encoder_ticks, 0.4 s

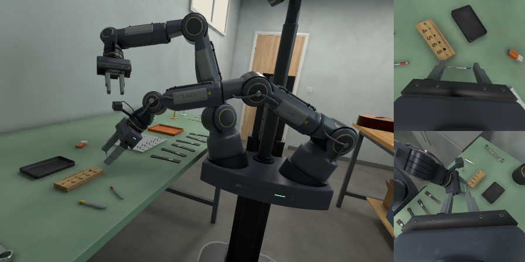R joints 46 3 -30 80 33 98 -120, 255 -532 242, 49 43 -76, 67 -74 1, 31. L joints -69 85 4 39 -29 38 43, 341 -497 47, 35 -53 -77, -71 -69 16, 69. Torso joints 515. Camera 886 -66 331, -93 -25 -26, -28 95 11
2575,2083,1701,2959,2419,3160,680,31,1265,3019,2093,2488,1714,2484,2533,69,515

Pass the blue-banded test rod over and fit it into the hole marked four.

2557,2100,1716,2998,2427,3095,677,31,1397,2980,2243,2555,1795,2403,2421,59,515
